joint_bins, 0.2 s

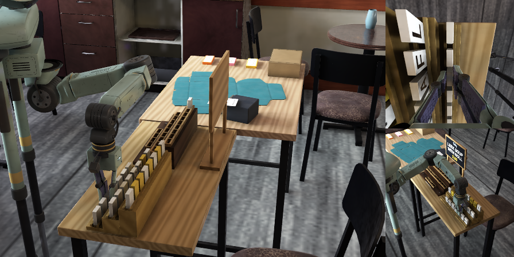R joints 15 106 89 102 74 88 -3, 415 -460 56, 0 0 -100, -91 41 0, 12. Torso joints 585. Base. Camera 438 -1716 852, 16 89 -43, 98 -18 0

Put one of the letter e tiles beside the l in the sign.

128 131 124 126 124 131 129 19 128 128 128 128
